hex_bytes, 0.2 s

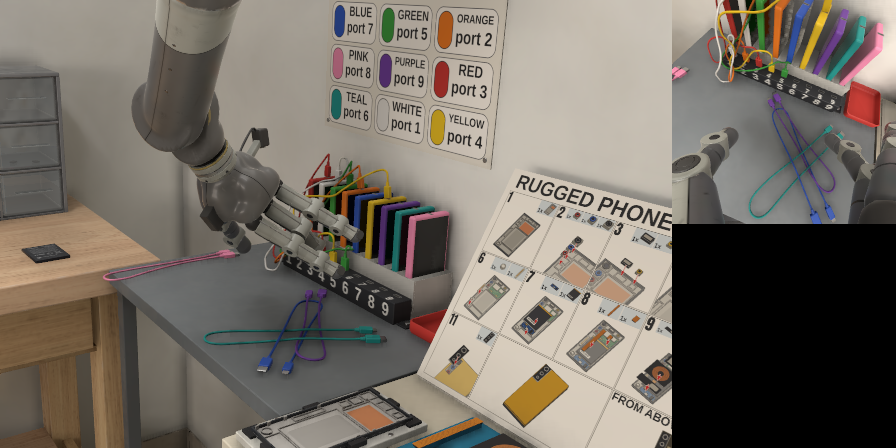R -71 355 1054, 43 77 47, 81 -11 -57, 117, tips 0 -74 177, 30 125 157, 0 66 178, -30 124 158. Base. Camera 473, 1 29 96, 100 -4 0

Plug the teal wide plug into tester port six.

72681175699B71E60E5798008327F78008008008007A8802800800800800800800
